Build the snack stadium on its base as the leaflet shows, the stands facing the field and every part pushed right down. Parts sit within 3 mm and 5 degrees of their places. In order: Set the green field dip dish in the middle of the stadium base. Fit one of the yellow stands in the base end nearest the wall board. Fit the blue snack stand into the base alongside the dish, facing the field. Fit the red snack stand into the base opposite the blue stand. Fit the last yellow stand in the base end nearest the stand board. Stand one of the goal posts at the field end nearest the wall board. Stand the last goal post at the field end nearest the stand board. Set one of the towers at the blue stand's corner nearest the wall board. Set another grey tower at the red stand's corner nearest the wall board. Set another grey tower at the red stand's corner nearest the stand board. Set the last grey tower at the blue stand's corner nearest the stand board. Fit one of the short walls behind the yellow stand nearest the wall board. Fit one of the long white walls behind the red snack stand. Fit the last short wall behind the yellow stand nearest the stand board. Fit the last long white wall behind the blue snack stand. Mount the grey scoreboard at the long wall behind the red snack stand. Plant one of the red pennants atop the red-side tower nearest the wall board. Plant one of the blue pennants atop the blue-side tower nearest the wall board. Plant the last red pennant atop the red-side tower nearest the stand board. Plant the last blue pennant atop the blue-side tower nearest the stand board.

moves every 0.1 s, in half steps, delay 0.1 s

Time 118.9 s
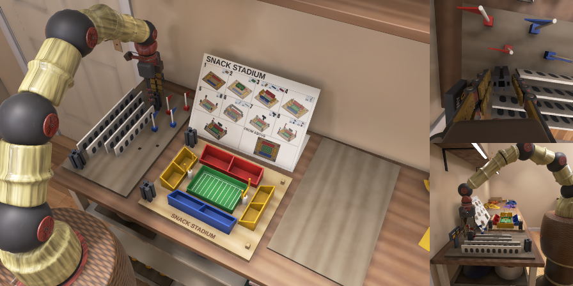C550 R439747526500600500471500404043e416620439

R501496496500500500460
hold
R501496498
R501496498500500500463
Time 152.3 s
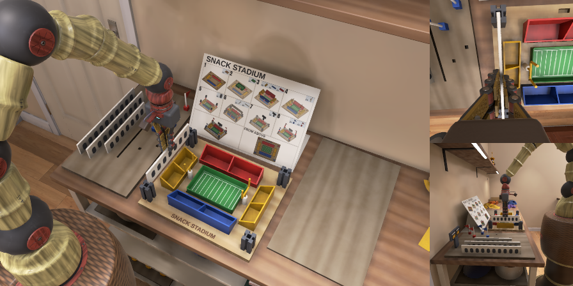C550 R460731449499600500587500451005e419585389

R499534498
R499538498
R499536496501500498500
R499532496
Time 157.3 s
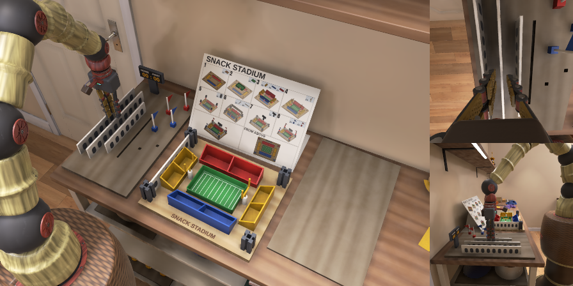C550 R405743500500600499588500453022e399602423

R501516496
R501504496
hold
hold
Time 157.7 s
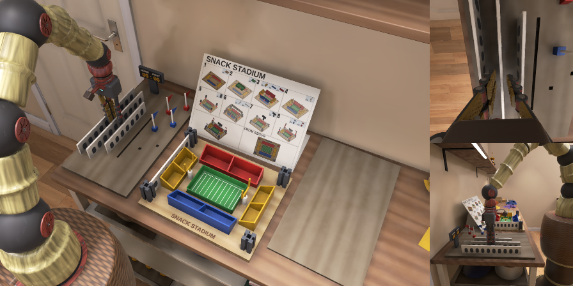C550 R405749500500600499588500453022e399605425

R501496498500500500478
hold
hold
hold
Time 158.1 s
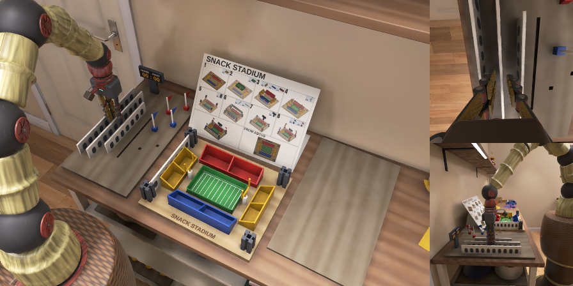C550 R405749500500600499588500453021e399605425

hold
hold
hold
hold
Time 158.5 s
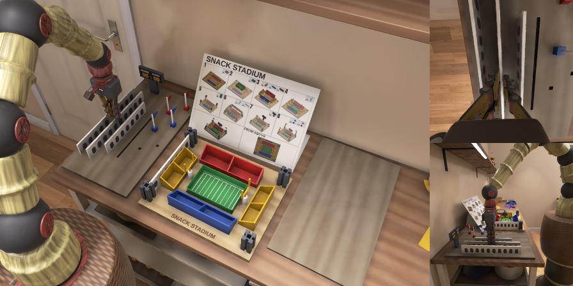C550 R405749500500600499588500453005e399605425

hold
hold
R501476496
R501454496
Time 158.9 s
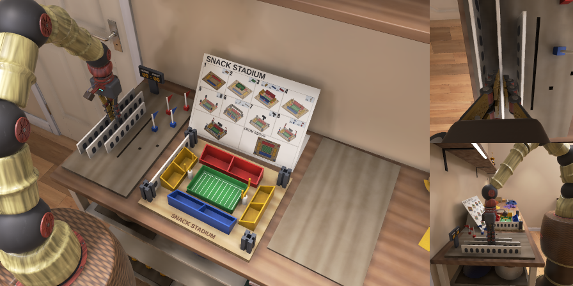C550 R405748500500600499588499453005e399604425

R503436497502498501500
R509428492500496500500
R522424488500492500500
R540424485500486500500
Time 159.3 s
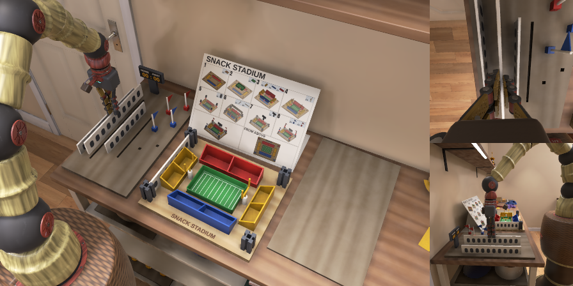C550 R406737499500600500589500455005e399598419

R561432477498476499500
R579440468498468499500
R593448462498464499500
R603454458498460499500
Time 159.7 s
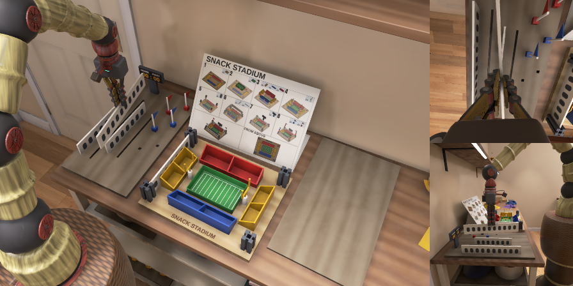C550 R421722494500600500596500474005e405590408

R605464457498458499500
R607470458499456498500
R608478456499456498500
R607482458499458498500
